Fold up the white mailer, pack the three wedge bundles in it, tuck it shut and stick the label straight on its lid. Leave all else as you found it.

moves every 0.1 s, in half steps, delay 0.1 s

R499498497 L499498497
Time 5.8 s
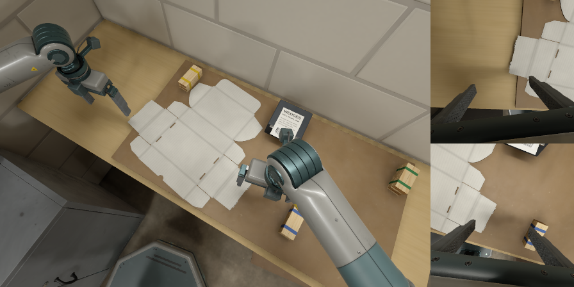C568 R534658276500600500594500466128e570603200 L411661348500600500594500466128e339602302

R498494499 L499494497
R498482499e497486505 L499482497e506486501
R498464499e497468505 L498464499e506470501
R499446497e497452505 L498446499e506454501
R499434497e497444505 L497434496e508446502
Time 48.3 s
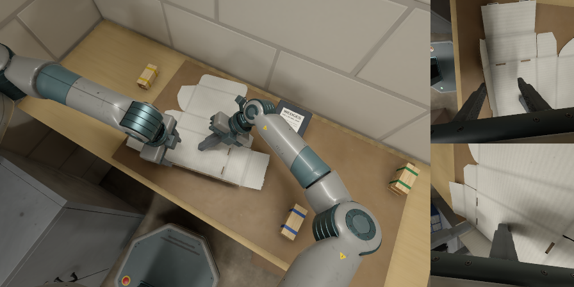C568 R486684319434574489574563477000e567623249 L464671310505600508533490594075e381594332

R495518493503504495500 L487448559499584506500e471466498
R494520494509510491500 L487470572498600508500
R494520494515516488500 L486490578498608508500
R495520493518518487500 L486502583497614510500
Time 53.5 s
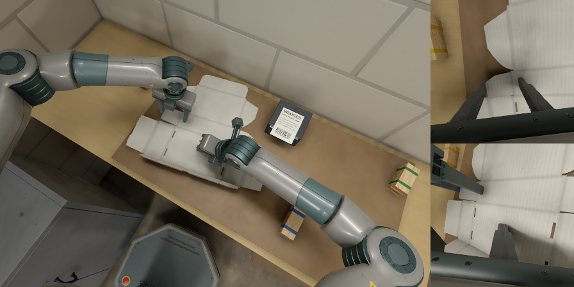C568 R485684318453581534578556474000e578618237 L461683351479598508592522468077e393600331

L508518493505500516492
L509516491507500517500
L509518491506500519489
L511516492507500522500
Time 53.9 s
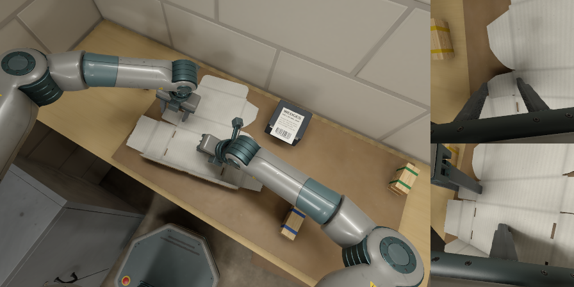C568 R485684318453581534578556474000e578618237 L461681351470595511589532469068e399599330

L515516488508500524493
L517514489510500528500
R498514499500500500500 L517516489510500528500
L515518488508500520500
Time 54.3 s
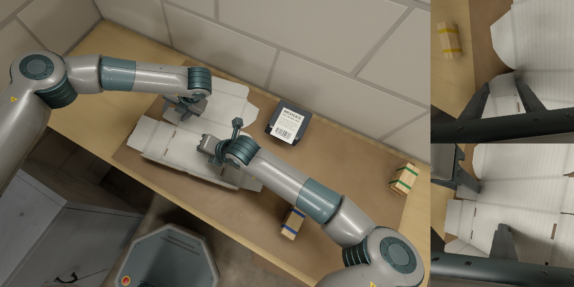C568 R486684318453581534578556474000e578618237 L461680351456588516583547471063e409598328

L515522490503500508504
hold
hold
hold
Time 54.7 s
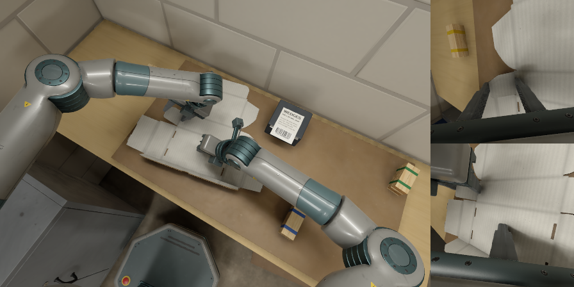C568 R486684318453581534578557474000e578618237 L462680351448584519579555473062e417598325

L503524495489500474510
L496522495481500451517
L490514497471502426500
L488504496465504412500
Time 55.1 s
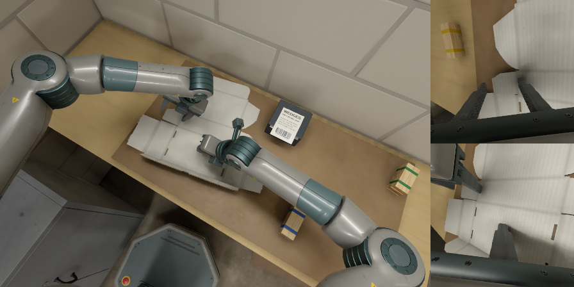C568 R486684318453581534578557474000e578618237 L460680351460590515585543470075e410598328

L494504494464504409500
L496502500469500413500
L506500497476500431500
L514498494482498452496
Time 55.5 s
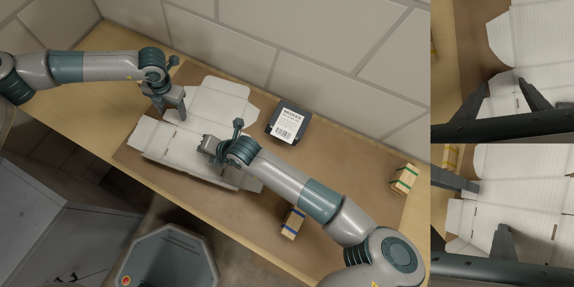C568 R486684318452581534578557474000e578618236 L460682351506600497593493465079e377603332

L516492495490500472500
L514486494
L512478495
L515470492498500499494
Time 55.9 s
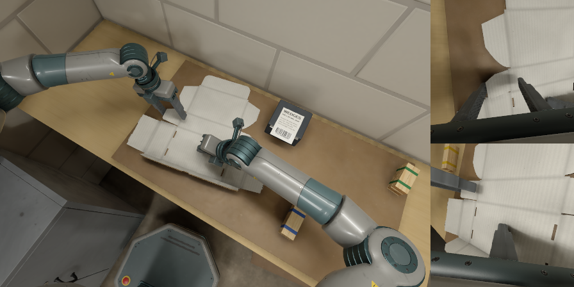C568 R486684318452581534578557474000e578618236 L462681350522597492591476466076e366608331

L521468491494500503500
L524472488486500509490
L524478488478500516500
L522488484470500523490
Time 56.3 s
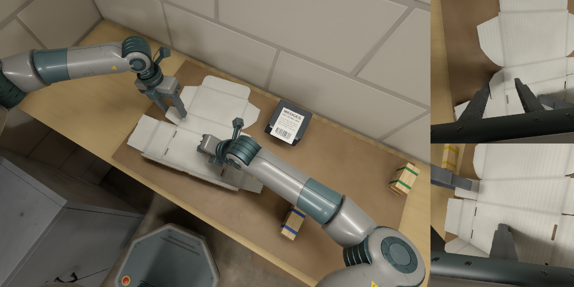C568 R486684318453581534578557474000e578618236 L465676349520597488592477467060e369605331

L520494483464502529500
L516500483463504532485
L506510494466506534500
L497520505471508537500
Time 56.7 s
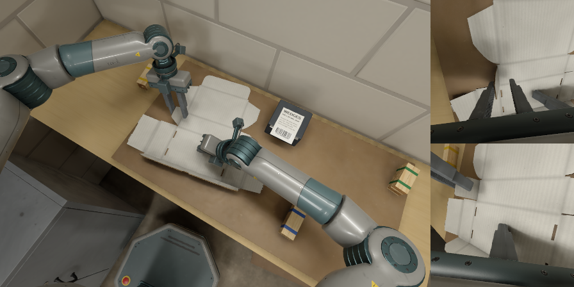C568 R486684318452581534578557474000e578618236 L468675347505595469594485470036e385605332

L490526515476510537482
L491520513482510529500
L491512509491506518482
hold
